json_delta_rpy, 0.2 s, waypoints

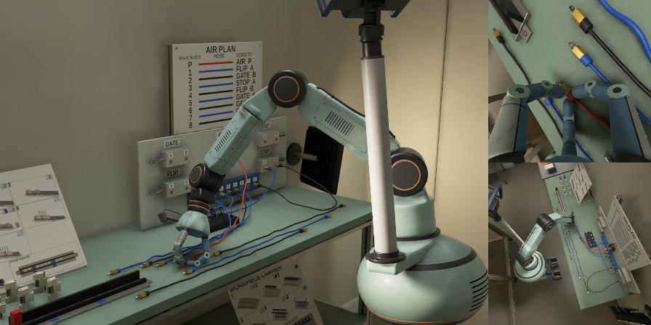R 416 383 5, -14 51 -85, 22 -82 -53, 13, tips 0 -16 132, 13 6 133, -13 6 132. Base. Camera -790 1548 659, 63 -74 -21, -76 -65 1

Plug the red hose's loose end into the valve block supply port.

{"arm": {"position": {"x": 0.0, "y": 0.0, "z": -4.0}, "rotation": {"roll": 0.0, "pitch": 0.2, "yaw": -0.1}, "thumb": {"thumb_x": 0.0, "thumb_y": -1.6, "thumb_z": 0.4}, "index": {"index_x": -1.0, "index_y": 1.0, "index_z": 0.0}, "middle": {"middle_x": 1.0, "middle_y": 1.0, "middle_z": 0.0}}}
